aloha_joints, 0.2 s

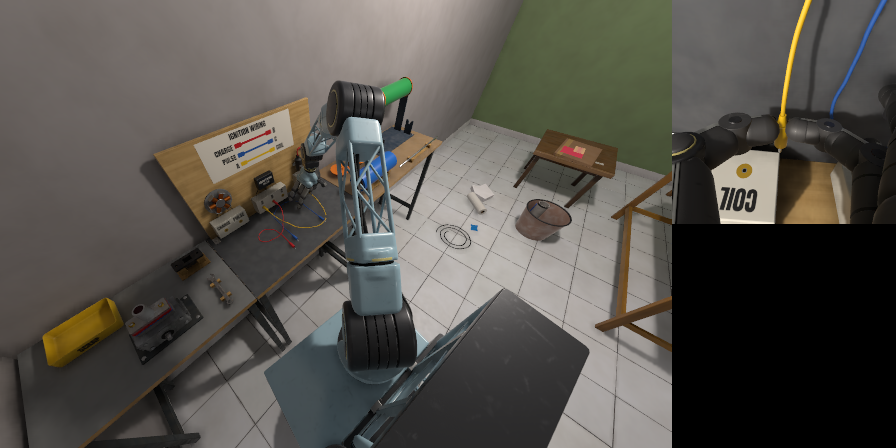R joints 34 50 16 87 -10 32 -120, 814 -303 39, 23 2 -97, -21 98 -3, 5, tips 0 -16 158, 30 95 176, 0 11 160, -30 95 176. Torso joints 531. Base. Camera 2 154 829, 52 -41 -75, -62 -78 0
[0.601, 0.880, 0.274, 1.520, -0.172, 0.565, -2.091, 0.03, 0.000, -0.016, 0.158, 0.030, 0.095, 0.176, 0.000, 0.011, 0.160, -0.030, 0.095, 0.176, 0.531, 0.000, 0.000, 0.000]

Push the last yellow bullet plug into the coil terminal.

[0.612, 0.876, 0.283, 1.517, -0.167, 0.582, -2.099, 0.00, 0.000, -0.008, 0.153, 0.030, 0.096, 0.176, 0.000, -0.002, 0.152, -0.030, 0.095, 0.176, 0.531, 0.000, 0.000, 0.000]
